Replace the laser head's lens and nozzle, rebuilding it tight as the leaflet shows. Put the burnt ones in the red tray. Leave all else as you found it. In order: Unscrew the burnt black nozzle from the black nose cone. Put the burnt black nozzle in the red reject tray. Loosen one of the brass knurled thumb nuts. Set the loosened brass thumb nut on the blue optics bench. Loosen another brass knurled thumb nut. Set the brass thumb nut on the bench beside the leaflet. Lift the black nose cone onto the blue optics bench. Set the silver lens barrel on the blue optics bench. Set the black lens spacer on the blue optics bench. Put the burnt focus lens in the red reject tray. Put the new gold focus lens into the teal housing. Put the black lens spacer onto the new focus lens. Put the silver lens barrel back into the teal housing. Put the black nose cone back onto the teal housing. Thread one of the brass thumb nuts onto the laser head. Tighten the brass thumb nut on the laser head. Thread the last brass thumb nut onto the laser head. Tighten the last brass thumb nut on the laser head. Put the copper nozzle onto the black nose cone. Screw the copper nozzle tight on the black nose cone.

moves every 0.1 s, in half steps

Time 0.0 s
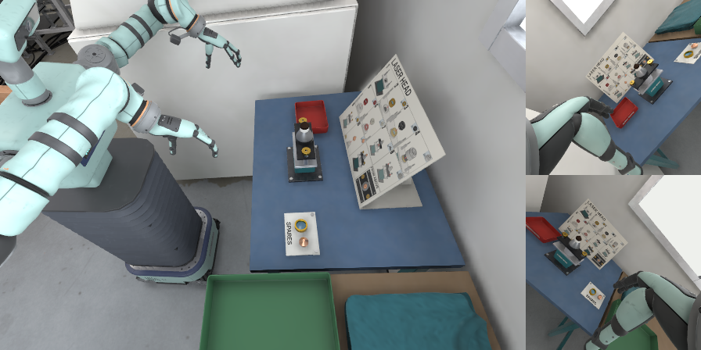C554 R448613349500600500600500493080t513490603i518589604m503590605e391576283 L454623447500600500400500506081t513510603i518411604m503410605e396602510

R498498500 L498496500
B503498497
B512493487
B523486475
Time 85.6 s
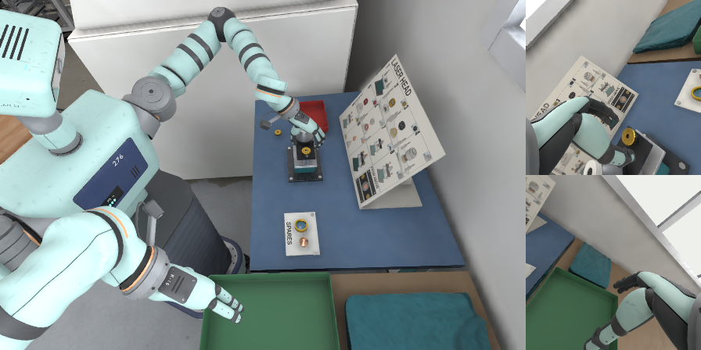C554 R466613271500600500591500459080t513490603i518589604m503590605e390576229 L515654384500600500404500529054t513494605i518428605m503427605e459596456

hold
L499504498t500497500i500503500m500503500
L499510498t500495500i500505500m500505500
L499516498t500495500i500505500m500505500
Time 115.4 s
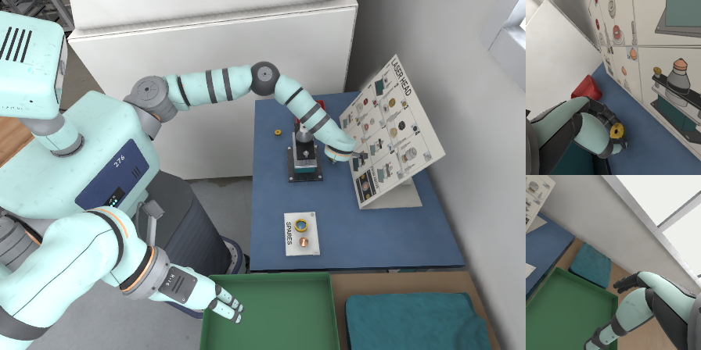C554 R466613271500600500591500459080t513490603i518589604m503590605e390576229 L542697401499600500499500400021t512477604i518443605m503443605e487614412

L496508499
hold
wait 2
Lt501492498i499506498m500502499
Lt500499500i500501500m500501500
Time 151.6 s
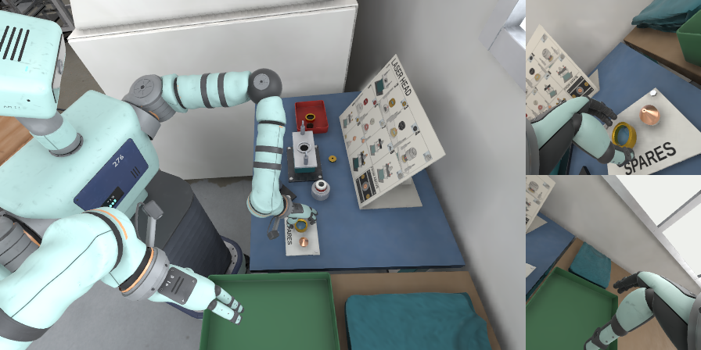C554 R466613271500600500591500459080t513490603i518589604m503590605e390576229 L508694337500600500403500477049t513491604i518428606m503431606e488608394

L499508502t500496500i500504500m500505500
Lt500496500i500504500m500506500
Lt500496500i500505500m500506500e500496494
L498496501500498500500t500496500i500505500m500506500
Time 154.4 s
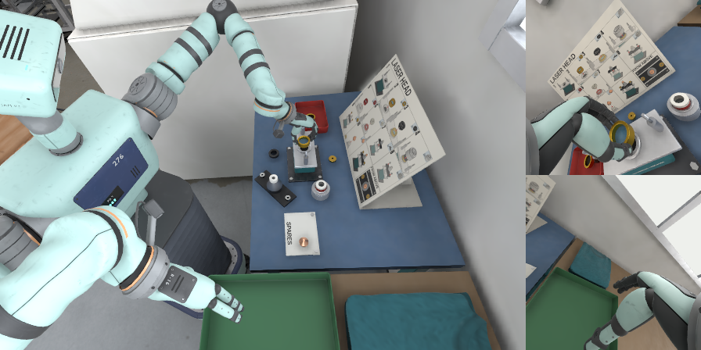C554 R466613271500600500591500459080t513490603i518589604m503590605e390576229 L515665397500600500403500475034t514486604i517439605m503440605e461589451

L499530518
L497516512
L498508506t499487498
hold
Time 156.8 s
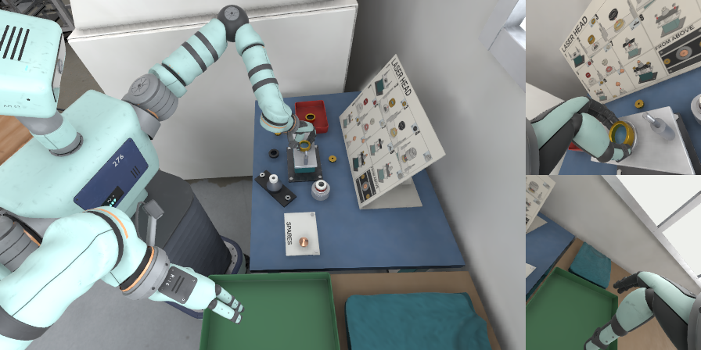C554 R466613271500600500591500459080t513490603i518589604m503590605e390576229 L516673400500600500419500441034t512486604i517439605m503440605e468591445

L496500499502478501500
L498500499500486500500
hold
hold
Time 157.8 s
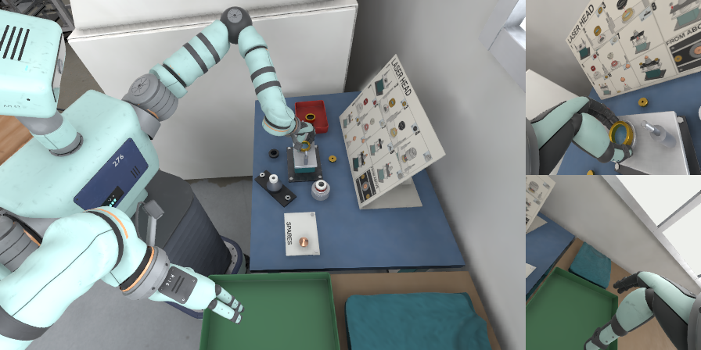C554 R466613271500600500591500459080t513490603i518589604m503590605e390576229 L516674400500600500425500433038t513488605i517437606m503438605e470591442

L496476499t500505500i500493500m500492500
L493456502501496498500t500510500i500488500m500488500
L481432508501490498500t500511500i500487500m501486500
L468420512500484500500t500507500
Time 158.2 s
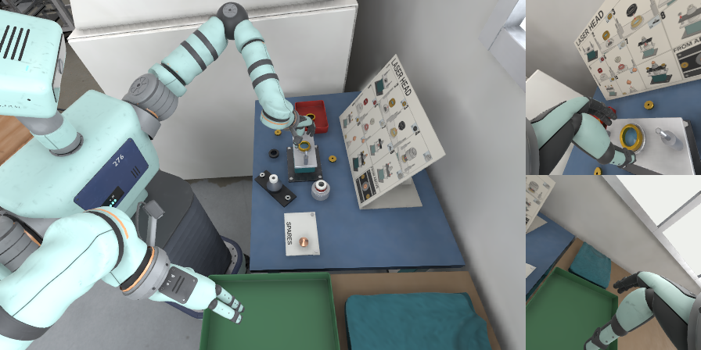C554 R466613271500600500591500459080t513490603i518589604m503590605e390576229 L515665401500600500428500430058t513497605i517426606m503426605e467588445

L452442518499478502500
L440480524499474502500
L440526526502474501500
L444562525502474501500
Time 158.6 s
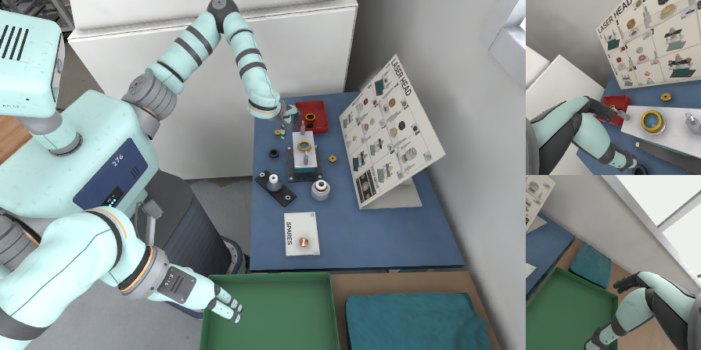C554 R466613271500600500591500459080t513490603i518589604m503590605e390576229 L503661406500600500442500419066t513500605i517422606m504421605e462587449

L449582522502476501500
L451586520499478502500e525524482
L456580517499478502500
L461568515500482500500
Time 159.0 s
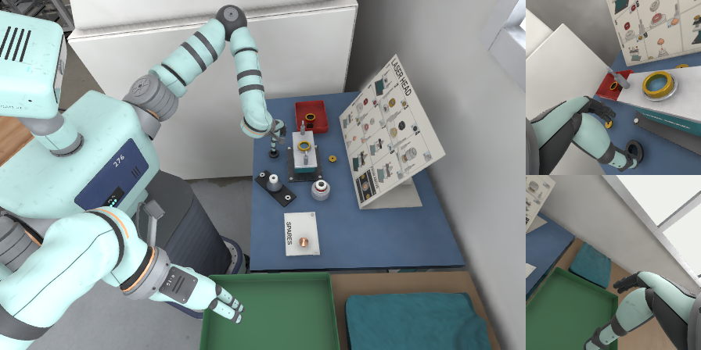C554 R466613271500600500591500459080t513490603i518589604m503590605e390576229 L493680410500600500457500410066t513500605i517422606m504421605e467593446

L472548511500488500500
L481530508500492500500
L488516505500494500500
L491508502
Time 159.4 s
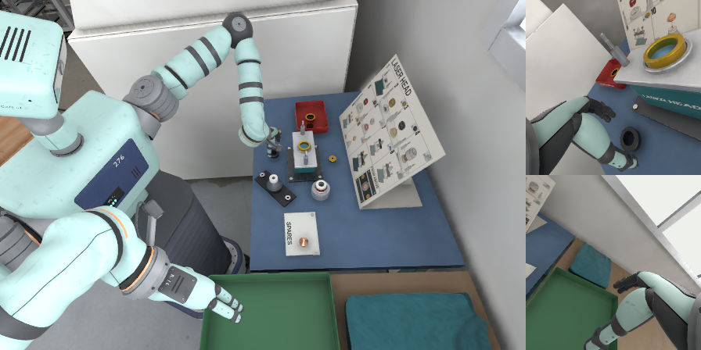C554 R466613271500600500591500459080t513490603i518589604m503590605e390576229 L489688412500600500464500407066t513500605i517422606m504421605e470597444

L496502501
L498500499
hold
hold
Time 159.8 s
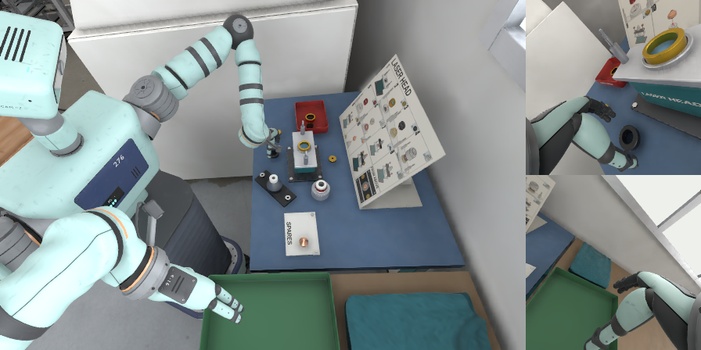C554 R466613271500600500591500459080t513490603i518589604m503590605e390576229 L489689412500600500464500407066t513500605i517422606m504421605e470597444

hold
L498502501t500496500i500503500m500505501
L498510501500502500500
L499516502t500496500i500503500m500505500
L500520500500502500500t500496500i500503500m500505500
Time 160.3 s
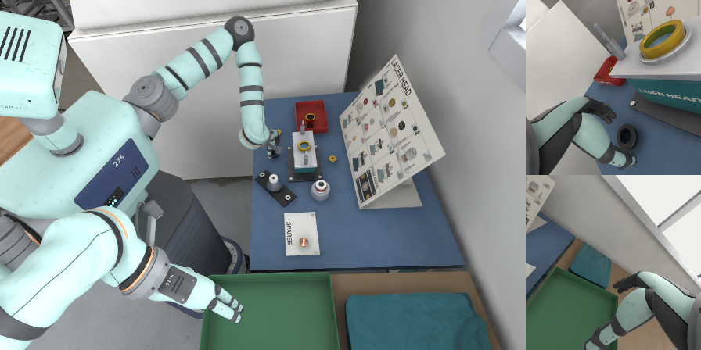C554 R466613271500600500591500459080t513490603i518589604m503590605e390576229 L489692412500600500463500407059t513496605i517425606m504426606e471598443

L498520499t500496500i500503500m500505500
L498516499t500496500i500503500m500505500
L498510501t500496500i500504500m500505500
L498506499t500496500m500505500
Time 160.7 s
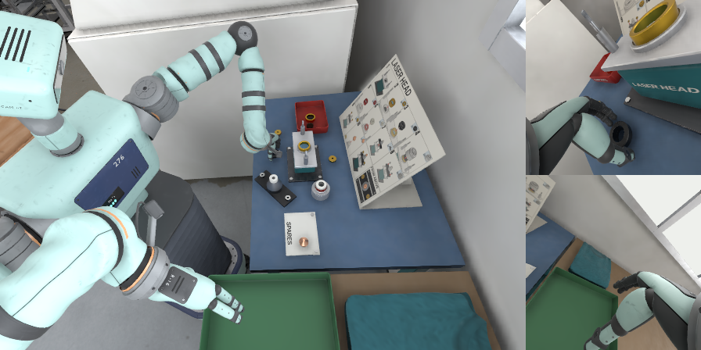C554 R466613271500600500591500459080t513490603i518589604m503590605e390576229 L489696412500600500463500407049t513492605i517428606m504432606e473601442

Lt500496500i500504500m500506500
Lt500496500i500504500m500506500
Lt500496500i500504500m500506500
L498496501500498500500t500496500i500505500m500506500
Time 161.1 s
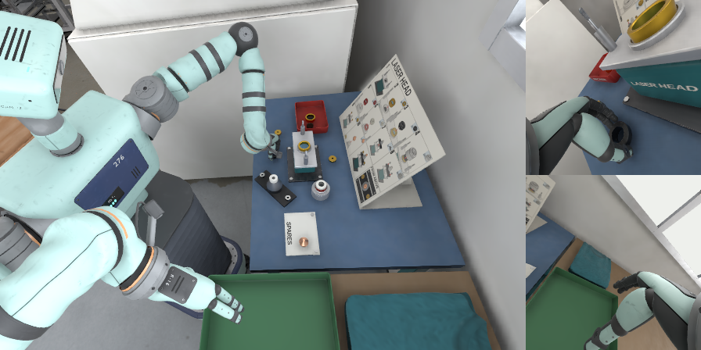C554 R466613271500600500591500459080t513490603i518589604m503590605e390576229 L489696412500600500463500407040t513488605i517433606m504439606e473601442

Lt500501500i500505500m500501500
L498498499i500506500m500500499
L498498499500498500500i500506500
L498496499i500506500
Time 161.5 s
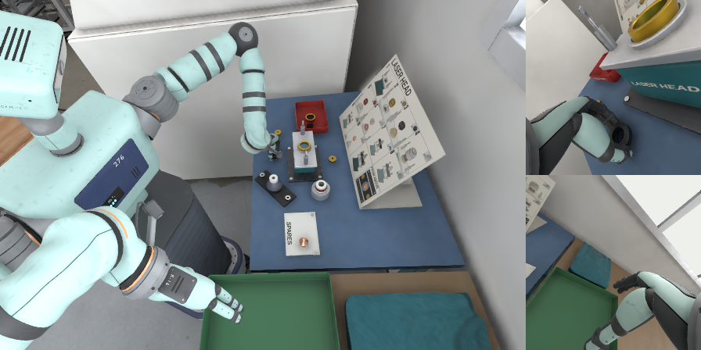C554 R466613271500600500591500459080t513490603i518589604m503590605e390576229 L489696412499600500464500407038t513489605i517439606m504439605e473601442

L498490499t500496500i500503500m500501500
L498480499t500489499i500505499m500503500
L501464498t501483498i500508498m500505499
L505448497501504498500t501484497i500510497
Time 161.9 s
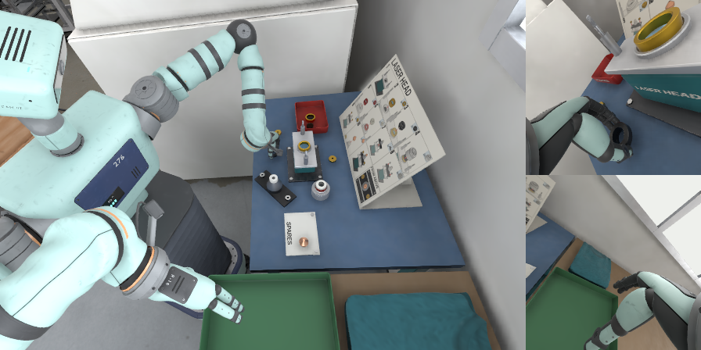C554 R466613271500600500591500459080t513490603i518589604m503590605e390576229 L489693412499600500464500407035t513488605i517441606m504440605e472599443

L519428491501514498500t501483497i500512497m500507498
L534412482500526500500t501482497i500513497
L545408477500538500500m500507498
L550410474500548500500
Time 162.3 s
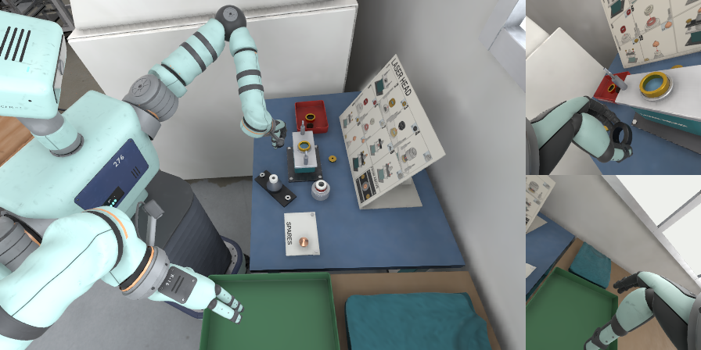C554 R466613271500600500591500459080t513490603i518589604m503590605e390576229 L496675409500600500447500415034t513487605i518441606m504441605e465591448

L552418474500556500500t502481496
L552434474500560500500
L552472476501562498500
L549508478501562498500
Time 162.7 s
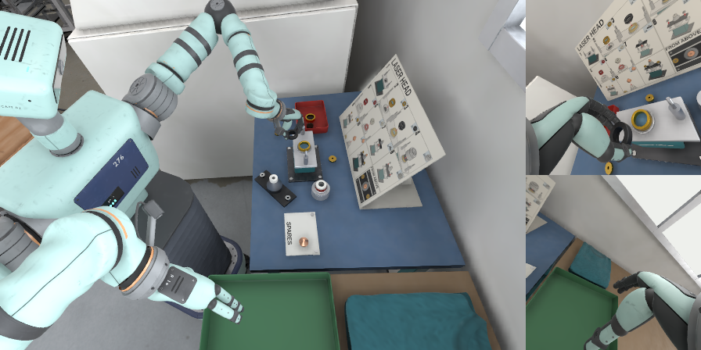C554 R466613271500600500591500459080t513490603i518589604m503590605e390576229 L508663403500600500416500446033t513487605i518441606m503441605e459589453

L538522481500550500500e504500499
L524520486498536499500
L515514491498524499500
L507508496499512498500
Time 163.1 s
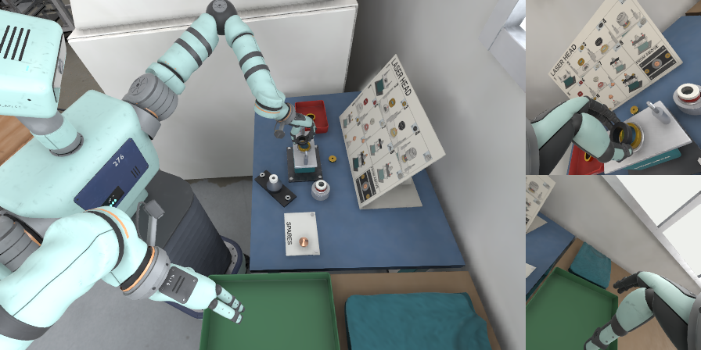C554 R466613271500600500591500459080t513490603i518589604m503590605e390576229 L515667400499600501404499473033t513487605i518441606m503441605e460589452

L501504498499506498500
hold
hold
hold
L502498501
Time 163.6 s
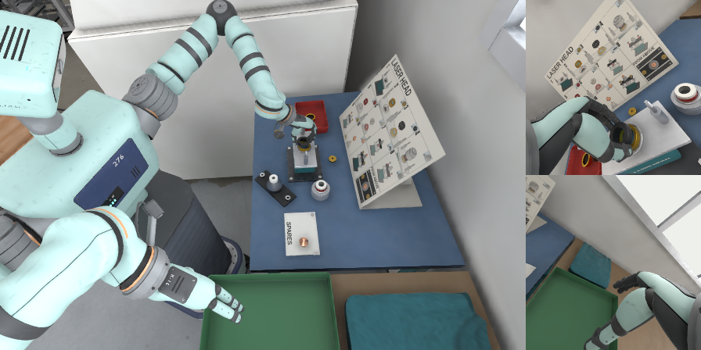C554 R466613271500600500591500459080t513490603i518589604m503590605e390576229 L515668400500600500403500476033t513487605i518441606m503441605e460590453

L508500502
L506504502500494500500
L499506502500486500500
L498504501500478500500
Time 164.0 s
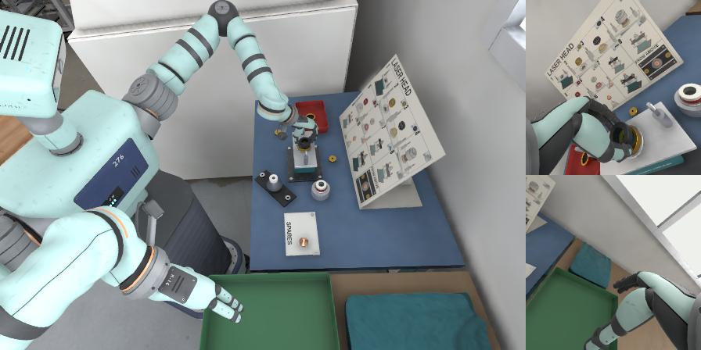C554 R466613271500600500591500459080t513490603i518589604m503590605e390576229 L517670400500600500404500471033t513487605i518441606m503441605e461590451

L496502499502472501500
L496502501502468501500
L496502501500464500500
L498504501500464500500
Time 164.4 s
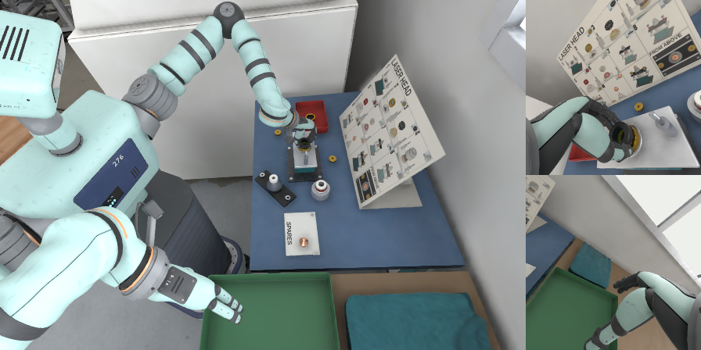C554 R466613271500600500591500459080t513490603i518589604m503590605e390576229 L516671401500600500414500449033t513487605i519441606m503441605e466590447

L498504499500468500500
L498502499500478500500t501487498i498510497m501505499
L498500501500488500500
L496498501t501486498
